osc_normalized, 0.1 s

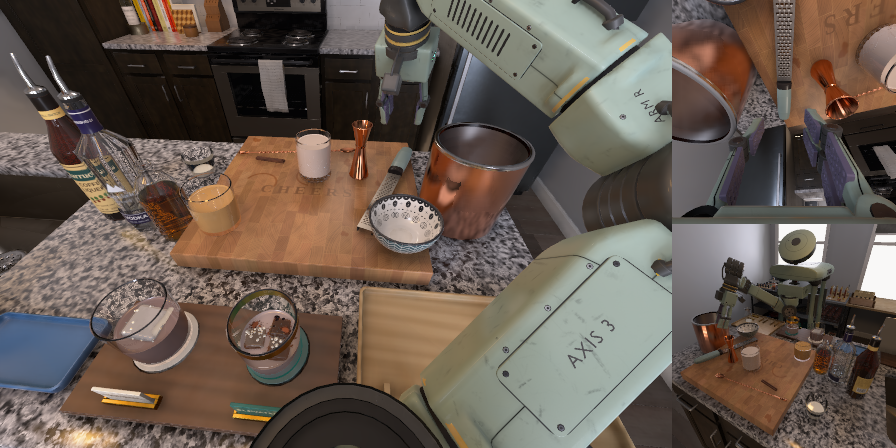R 773 -77 211, 40 -15 -91, 34 94 -1, 50. Base. Head 5 45. Camera 237 7 427, 71 6 -71, 9 -100 0

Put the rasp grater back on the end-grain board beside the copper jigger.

done
